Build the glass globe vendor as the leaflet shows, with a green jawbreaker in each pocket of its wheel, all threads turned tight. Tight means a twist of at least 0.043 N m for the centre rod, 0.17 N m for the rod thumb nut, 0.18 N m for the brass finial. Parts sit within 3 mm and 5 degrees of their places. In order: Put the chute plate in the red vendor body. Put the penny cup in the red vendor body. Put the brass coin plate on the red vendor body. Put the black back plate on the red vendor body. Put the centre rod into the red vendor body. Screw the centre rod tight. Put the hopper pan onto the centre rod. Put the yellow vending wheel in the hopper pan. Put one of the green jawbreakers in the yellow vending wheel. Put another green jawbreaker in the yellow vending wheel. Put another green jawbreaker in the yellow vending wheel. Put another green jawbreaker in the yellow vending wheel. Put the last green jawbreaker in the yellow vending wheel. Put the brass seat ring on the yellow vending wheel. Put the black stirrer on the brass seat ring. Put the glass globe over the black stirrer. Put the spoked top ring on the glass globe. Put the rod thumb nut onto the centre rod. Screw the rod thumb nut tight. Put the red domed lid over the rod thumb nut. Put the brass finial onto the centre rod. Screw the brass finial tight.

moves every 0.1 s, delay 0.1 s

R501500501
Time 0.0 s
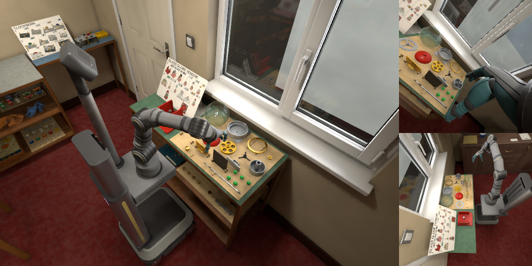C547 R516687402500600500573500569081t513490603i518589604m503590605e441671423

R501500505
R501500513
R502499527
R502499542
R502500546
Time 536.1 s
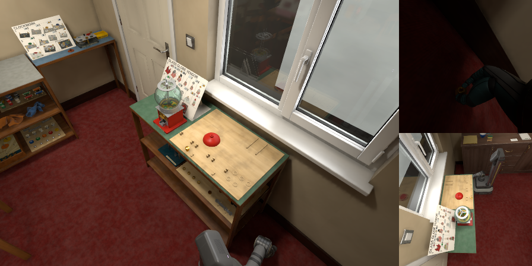C547 R637973372508598484585501552009t513525604i513556605m505538553e586853353

R502499495480500486500e422538521
R502498500483498487500e439535510
R500499500484498488500e467522502
R500501496483499488500
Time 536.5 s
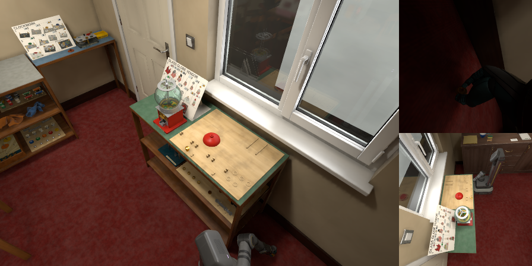C547 R639973370522591465585500553009t513525604i513556605m505538553e567863358

R500503491480500488500
R500503489479501488500
R501502490480501489500
R500501492485501491500
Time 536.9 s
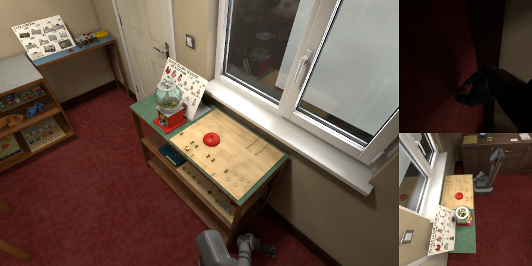C547 R639973367533578447585500553009t513525604i513556605m505538553e571866356

R500501494489501494500
R500500497
hold
hold
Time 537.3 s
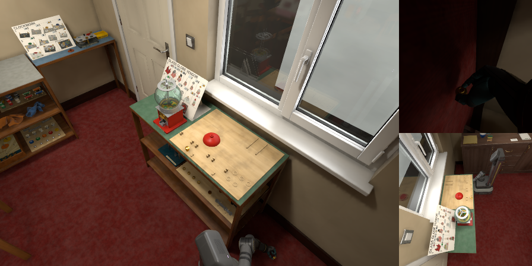C547 R639973365536571439585501552009t513525604i513556605m505538553e572869355

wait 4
R501501500
R502502499
R503503497t500508498
R504505496500499500500
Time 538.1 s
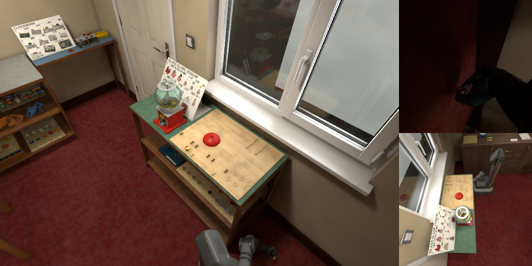C547 R640974365536571439585501552009t513525604i513556605m505538553e572869354

R503506496
R502506497
hold
R501502499
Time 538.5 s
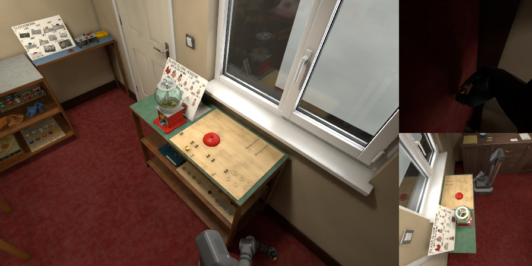C547 R641975364537570439585501553009t513525604i513556605m505538553e573871353

hold
Rt500506498i501493498
R500501500t500502499i500498499
Rt500499500i500501500
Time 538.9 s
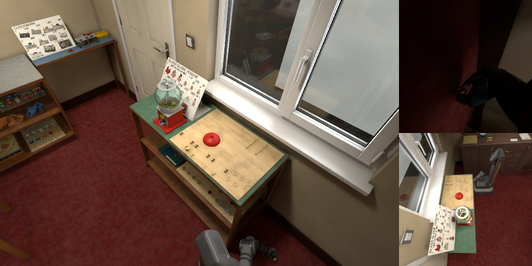C547 R641976363537570439585501553010t512524604i513556605m505538553e573871353

R500500500t500499500i500502500
Rt500498500i500502500
Rt500498500i500502500
Rt500495500i500504500m500500501
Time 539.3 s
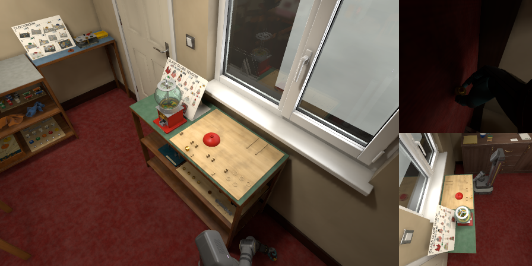C547 R641976363537570439585501553013t512522604i513558605m505538553e573871353

Ri500502500m500499505
Rm500498506
Rm500499506
Rm500500505
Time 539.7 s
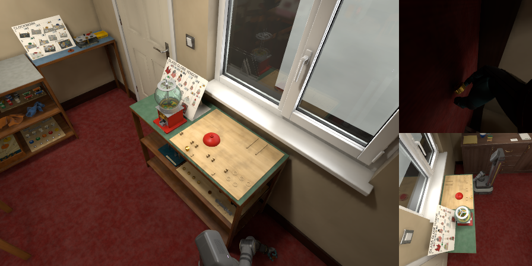C547 R641976363537570439585501553018t512518604i513561605m505536558e573871353

hold
hold
hold
Rm500500501
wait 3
Re506498499
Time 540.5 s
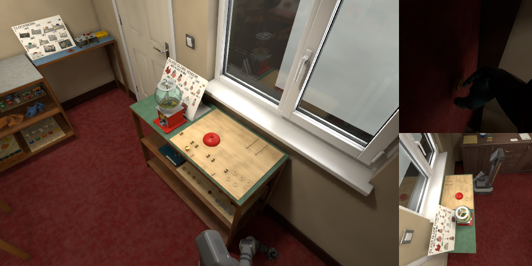C547 R641976363537570439585501553018t512518604i513561605m505536562e573871353

Re513496498
Re518495496
R500497500
R500493500501500500500
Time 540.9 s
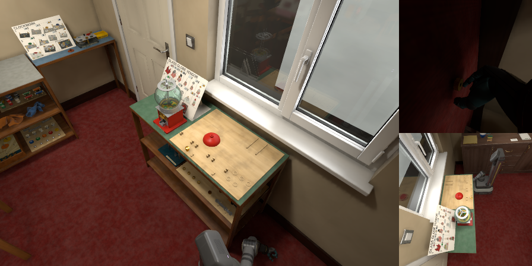C547 R641976363537570439585501553018t512518604i513561605m505536562e577870352

R500487501504500502500
R499482501508500504500
R498480502513500508500
R497482502518500511500e498462511
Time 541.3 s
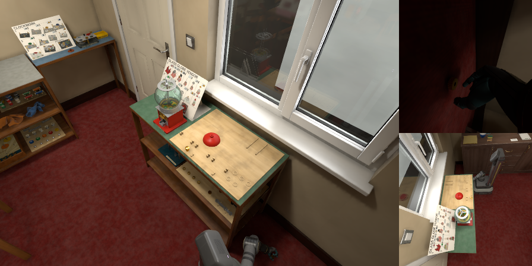C547 R640971364535576445585500553018t512518604i513561605m505536562e577862355

R497486501522500514500e499466508
R497490500523501515500e508468502
R496493498523501517500
R495495498523501517500
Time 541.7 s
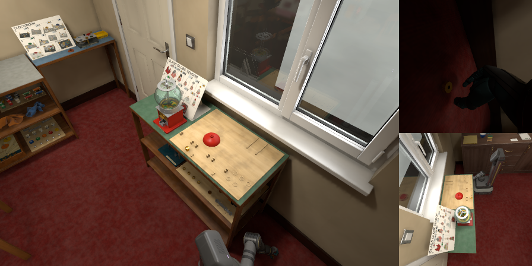C547 R639968365523591465585499553018t512518604i513561605m505536562e579852356

R495495499524501517500
R495495502525500516500
R496495503522500514500
R498496503518500511500
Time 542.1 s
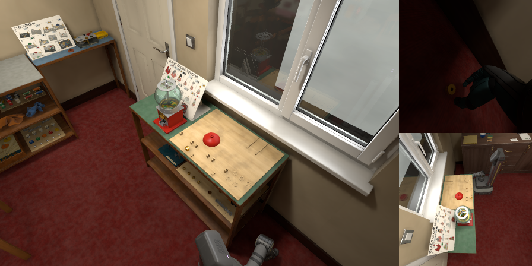C547 R637967365506599489585501552018t512518604i513561605m505536562e596844346

R499497503512500507500
hold
hold
hold
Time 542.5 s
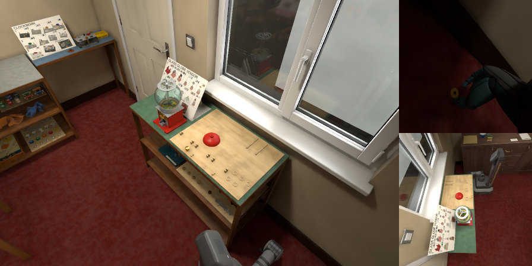C547 R637966367500600499585500552018t512518604i513561605m505536562e603843340

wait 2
Ri500501500
Rt500495501i501506501m499500505
Rt500486501i500515501m499506522
Rt500478500i503522500m499528538
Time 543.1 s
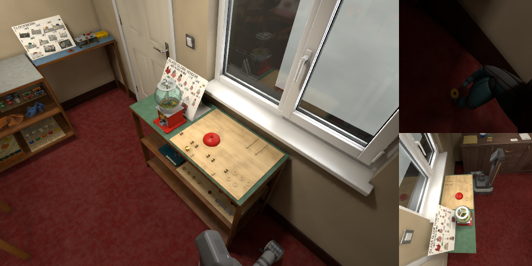C547 R637966367500600499585500553022t512515605i513565606m505536566e603843340

Rt501477498i505519499m501547535
Ri504512498m502543519
Ri502506498m500529504
Ri502503499m500513500
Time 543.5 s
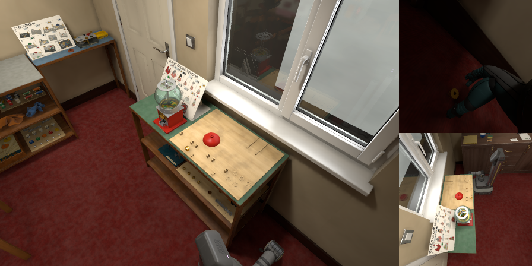C547 R637966367500600499585500553080t513492604i518587605m506580605e603843340

hold
Rt500499500
Rm500501500
hold
Rt500509501i501495501m500496500
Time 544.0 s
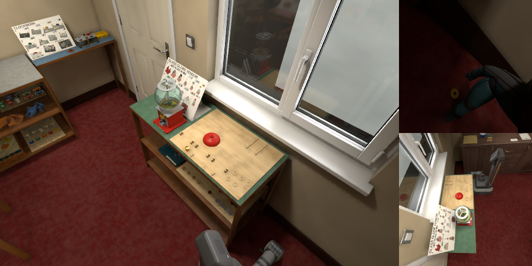C547 R637966367500600499585500553081t513489603i519588605m505589605e603843340

R501501500t500512501i501490501m500490500
R502503500t500512501i500489500m500488500
R503506500t500512500i500493499m500488500
R503509501t500512500i500493499m500488500
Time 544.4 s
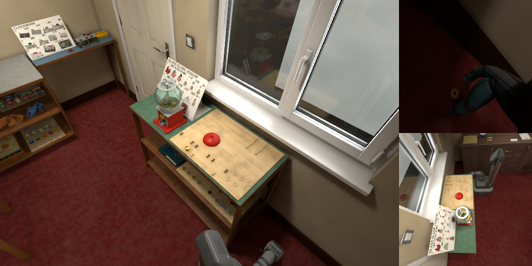C547 R637967367500600499585500553060t513503605i520576606m505577605e603844340

R504510501t500512500i500490500m500488500
R504511501t500505500i500489500m500493500
R504511501t500503500i500495500m500495500
R504512501t500499500i500500499m500499500
